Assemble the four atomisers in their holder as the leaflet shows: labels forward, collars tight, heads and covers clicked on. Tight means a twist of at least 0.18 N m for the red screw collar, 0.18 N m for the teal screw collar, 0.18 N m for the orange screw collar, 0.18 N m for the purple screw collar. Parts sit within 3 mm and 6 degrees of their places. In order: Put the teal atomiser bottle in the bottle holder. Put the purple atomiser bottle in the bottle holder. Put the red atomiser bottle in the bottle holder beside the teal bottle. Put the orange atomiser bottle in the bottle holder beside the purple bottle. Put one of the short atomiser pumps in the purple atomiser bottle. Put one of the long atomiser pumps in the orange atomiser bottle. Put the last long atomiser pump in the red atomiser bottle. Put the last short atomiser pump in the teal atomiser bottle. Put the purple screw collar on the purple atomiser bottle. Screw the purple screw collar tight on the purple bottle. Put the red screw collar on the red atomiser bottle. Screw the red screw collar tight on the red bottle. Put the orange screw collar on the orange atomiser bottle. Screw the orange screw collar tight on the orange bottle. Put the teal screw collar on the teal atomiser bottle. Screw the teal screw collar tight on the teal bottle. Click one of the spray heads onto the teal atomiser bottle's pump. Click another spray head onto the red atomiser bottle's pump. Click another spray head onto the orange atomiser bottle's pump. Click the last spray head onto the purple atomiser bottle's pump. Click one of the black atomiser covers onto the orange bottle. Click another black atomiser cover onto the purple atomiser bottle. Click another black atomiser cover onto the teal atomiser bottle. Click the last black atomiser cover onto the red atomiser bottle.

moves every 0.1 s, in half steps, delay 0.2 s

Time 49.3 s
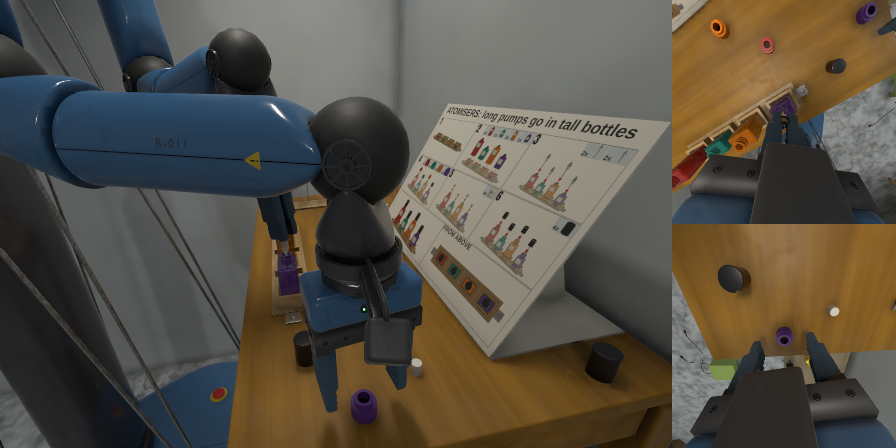C524 R507570306500600500595500530061e430496321 L482551356514599492448500415011e417495416

L500512500
hold
hold
L500500500
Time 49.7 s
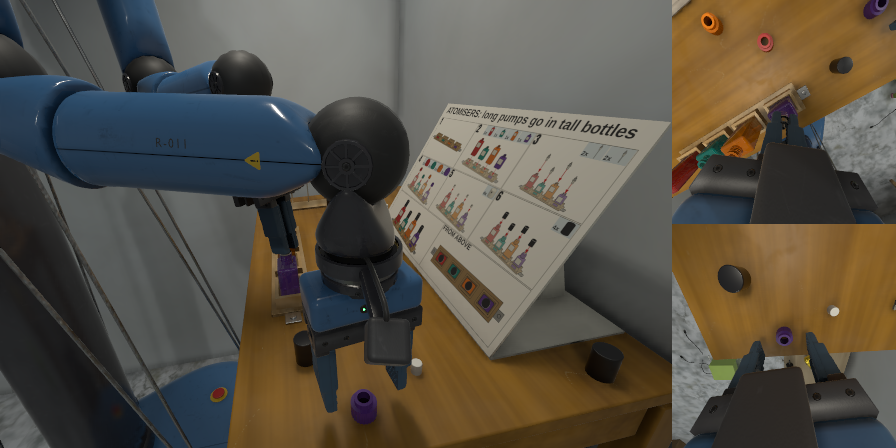C524 R507570306500600500595500530061e430496321 L482556356514599492448500415011e417495416

hold
L500500500500500500515
hold
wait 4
L500496500
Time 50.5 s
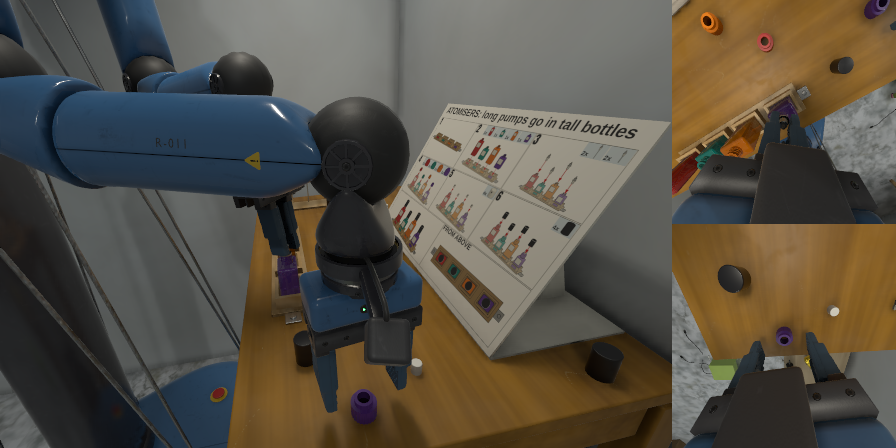C524 R507570306500600500595500530061e430496321 L482556356514599492448500415022e417495416

L500478500
L500460503
L498454517500498500500
L496456534500494500500
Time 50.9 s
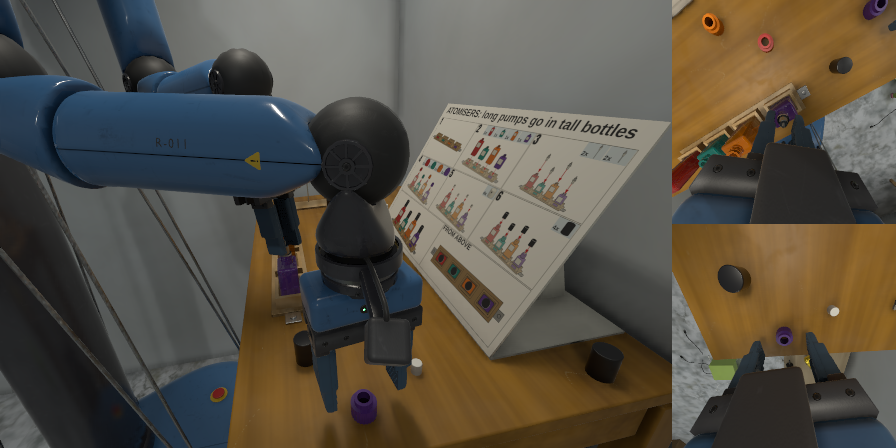C524 R507570306500600500595500530061e430496321 L482554356514599492448500415026e417495416

L494460560500486500500
L491466583500480500500
L488472600500476500500
L487478608500472500500
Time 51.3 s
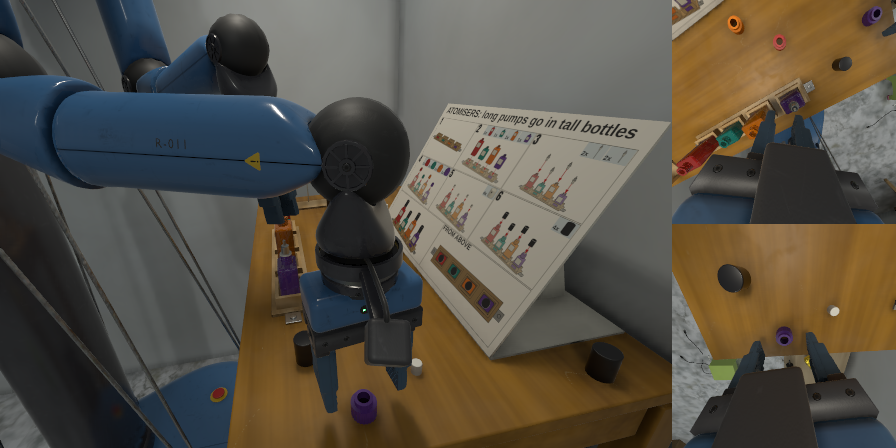C524 R507570306500600500595500530061e430496321 L481545361514599492451500413026e413496420

L487480611500468500500
L487482614502464499500
L487486614503462500500
L485488612501462502500
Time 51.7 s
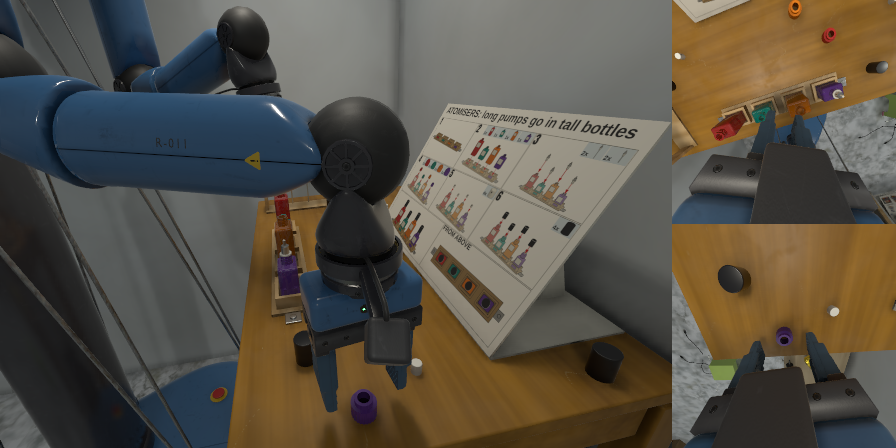C524 R507570306500600500595500530061e430496321 L479539387515599495472499404026e402497429

L485490612500464500500
L485492615502464499500
L485492615503462500500
L485492615503464500500
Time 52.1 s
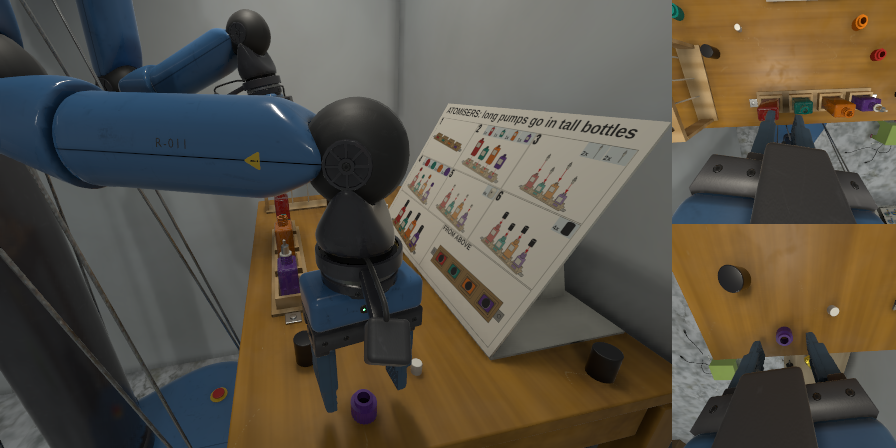C524 R507570306500600500595500530061e430496321 L476536412516599499500499400026e391496431

L487494614503466500500
L487498614503468500500
L487502608503472500500
L488506600502476499500
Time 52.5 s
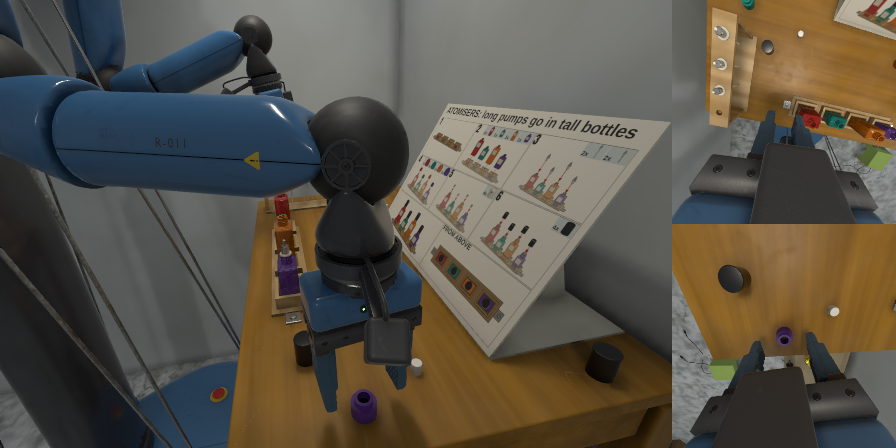C524 R507570306500600500595500530061e430496321 L472534437515599503527499404026e386495426

L492514585502482499500
L494522565501488502500
L496528538501494502500
L498530517
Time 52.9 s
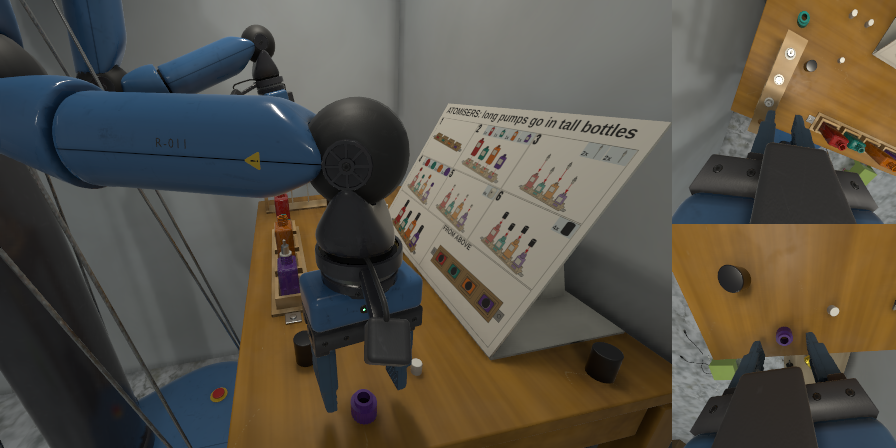C524 R507570306500600500595500530061e430496321 L470535458515599506544499410026e390495422

L498520504
hold
hold
hold
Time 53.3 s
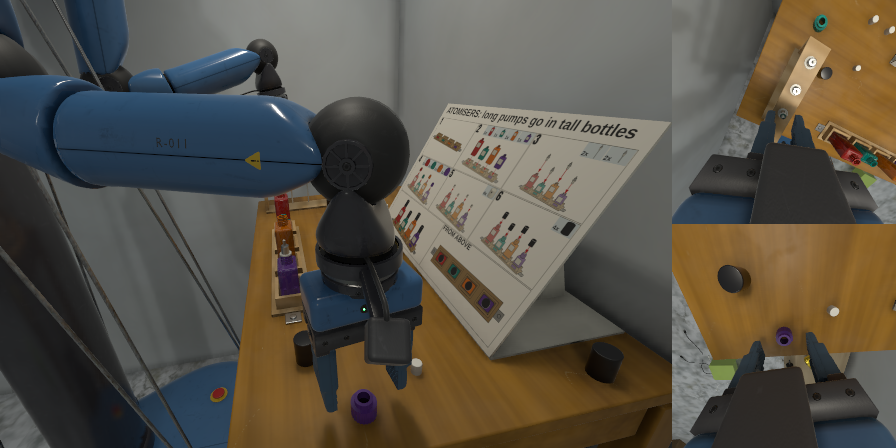C524 R507570306500600500595500530061e430496321 L469541463514599507546499411026e392496421

hold
L501520502
L500538500500498500500
L500536500
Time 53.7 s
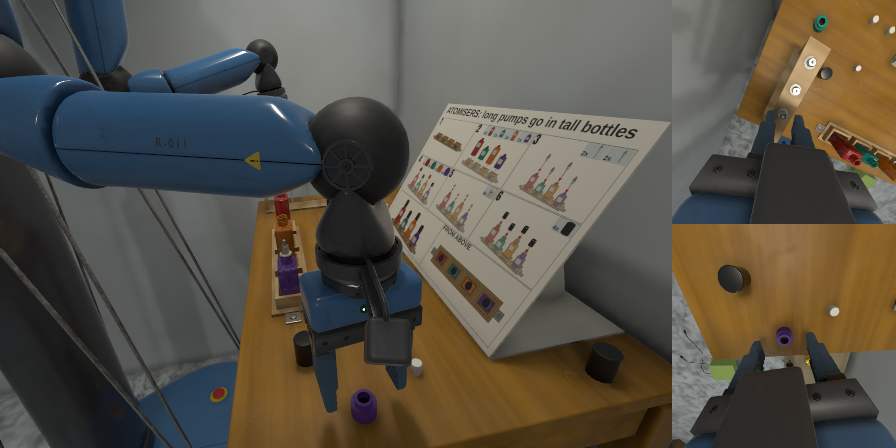C524 R507570306500600500595500530061e430496321 L469542463514599507546500411026e392495421

L500526500
L500514500
hold
hold
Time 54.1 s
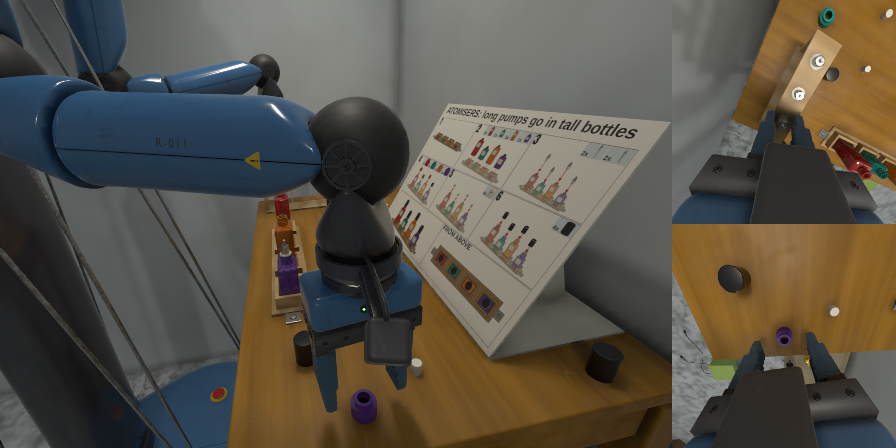C524 R507570306500600500595500530061e430496321 L469549463514599507547500412026e391495421

L500500500500500500474
hold
hold
hold
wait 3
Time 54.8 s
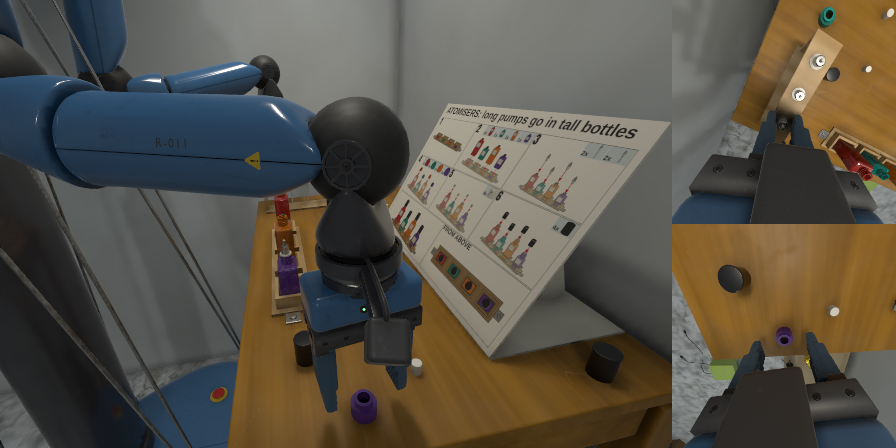C524 R507570306500600500595500530061e430496321 L469549463514599507547500412016e391495421

hold
L500496500
L500478500
L500454500
L500428500
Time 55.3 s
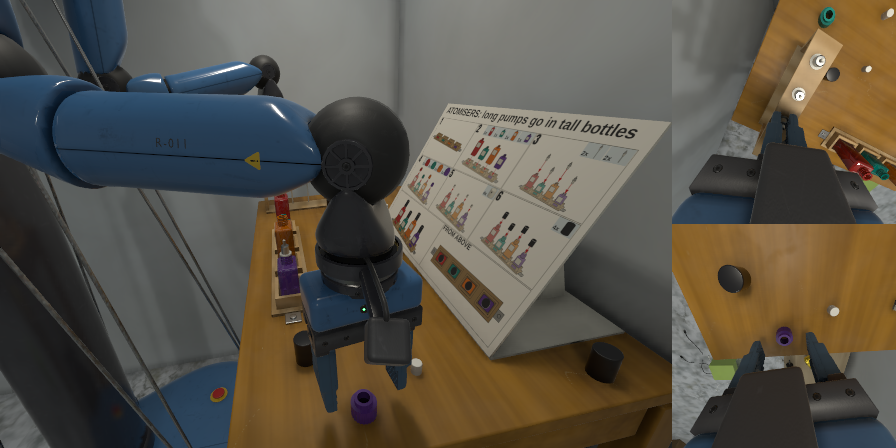C524 R507570306500600500595500530061e430496321 L469549463514599507547500412011e391495421

L500412500
L500410500
L500418497500502500500
L503436480502506499500
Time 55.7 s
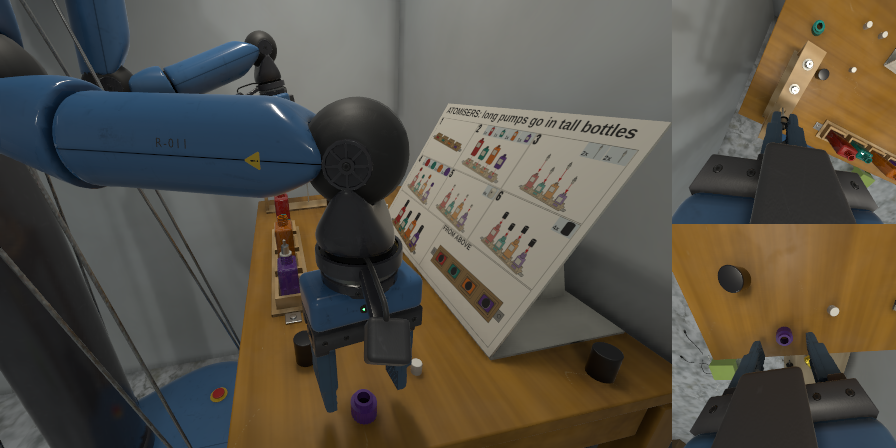C524 R507570306500600500595500530061e430496321 L469534463515599507547500412011e393496422

L507456460502512496500
L513472432502522493500
L518480408504530489500
L521490393503538485500
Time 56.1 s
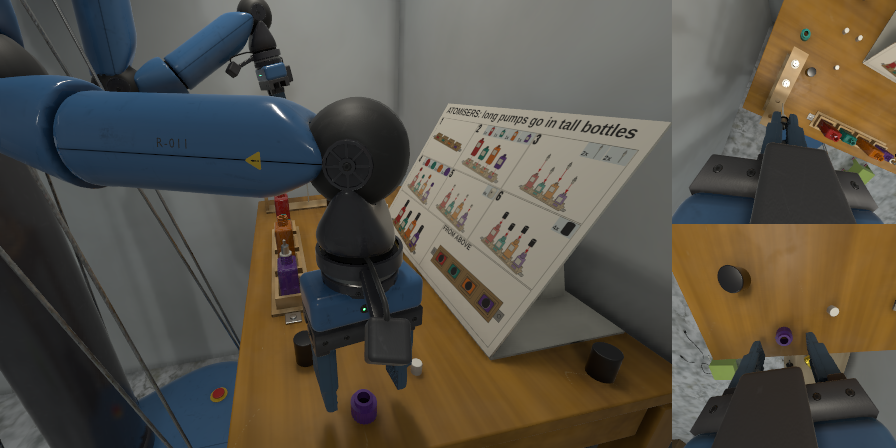C524 R507570306500600500595500530061e430496321 L470521460516598508544500410011e395496424

L523502386501542484500
L528514385499546488500
L531524386498548491500
L528528385498550497500
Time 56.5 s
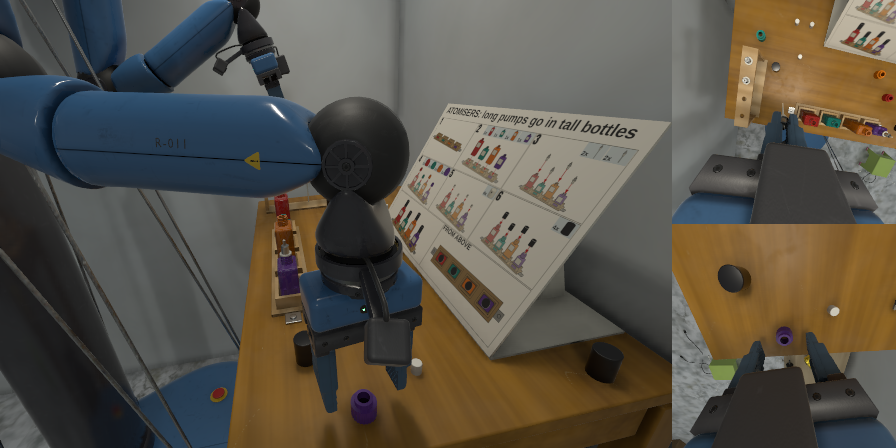C524 R507570306500600500595500530061e430496321 L475517436527596505516501401011e387495426

L521524383500550503500
L513510382500548507500
L503496382501546512500
L496484387504542515500
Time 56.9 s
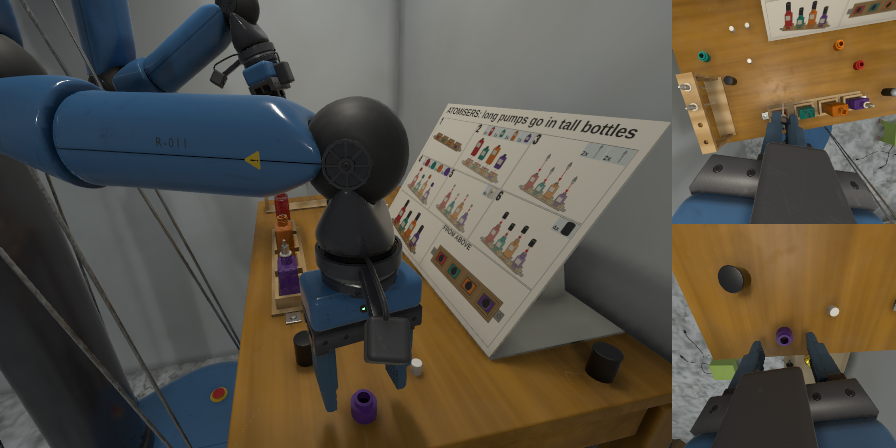C524 R507570306500600500595500530061e430496321 L480523411529595495480501402011e390496431

L492480395505536514500
L494482411504528512500
L495490428503520508500
L496504455501510504500
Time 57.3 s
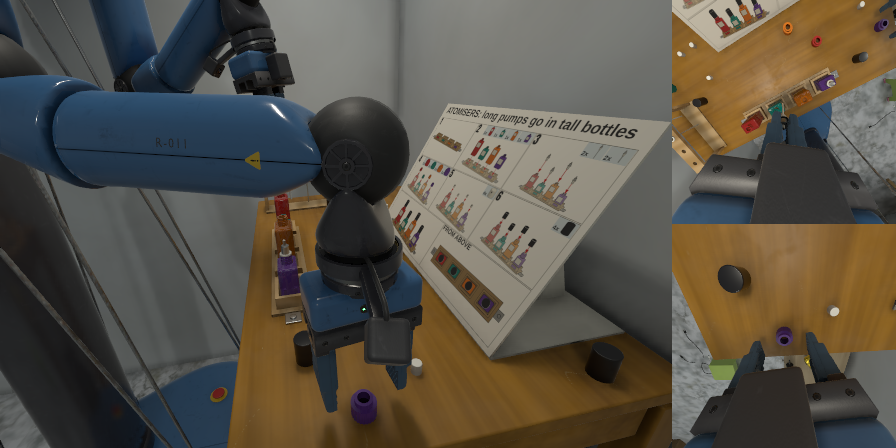C524 R507570306500600500595500530061e430496321 L479520386518598491450501413011e406497427

L497516480500504503500
L500512493
L499504498
hold
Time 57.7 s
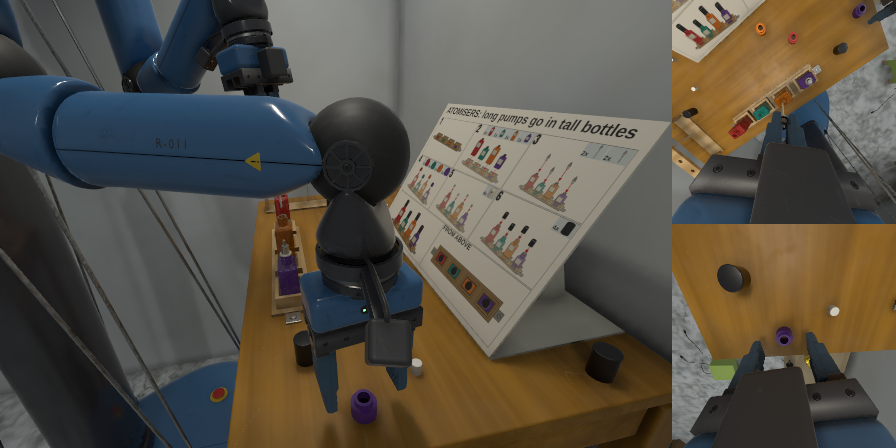C524 R507570306500600500595500530061e430496321 L479520376513599491442500418011e412496423

hold
hold
hold
L500500500
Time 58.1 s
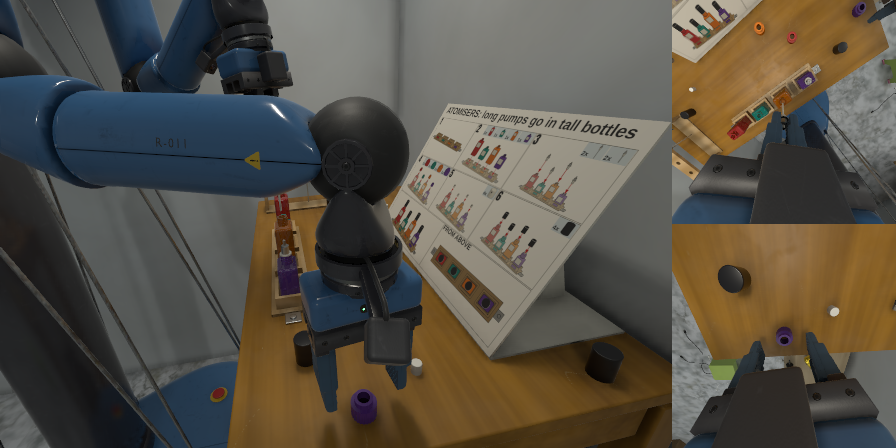C524 R507570306500600500595500530061e430496321 L478521375513599491442500418011e411496423

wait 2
L500518500
L500540500
L498552501
L498556501
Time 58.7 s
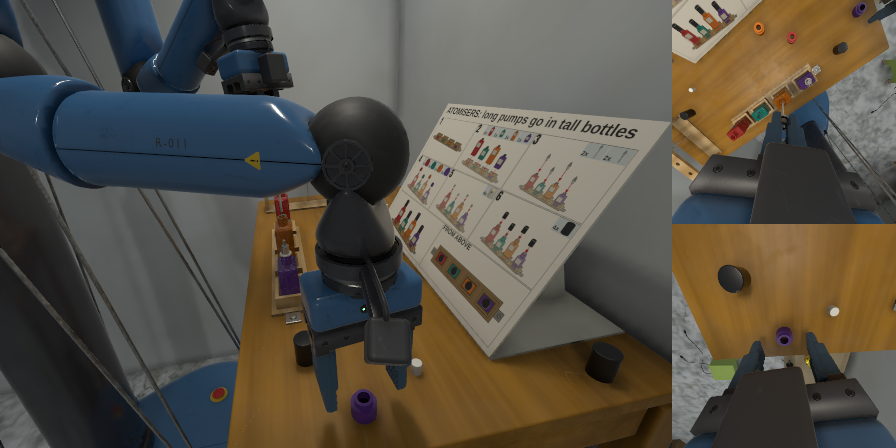C524 R507570306500600500595500530061e430496321 L479523375513599491442500418011e411496423

L498558501
L500556500
L500550500
L500544500
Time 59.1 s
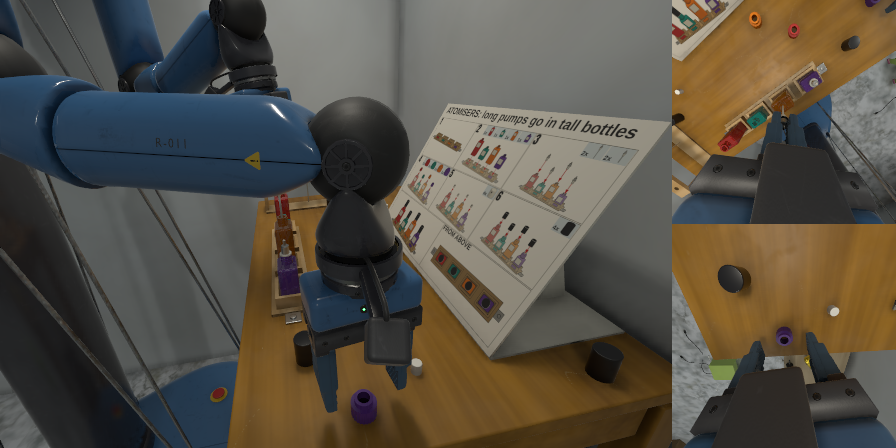C524 R507570306500600500595500530061e430496321 L478535375513599491442500418011e408497426

L500536500
L500528500
L498520501
L500512500
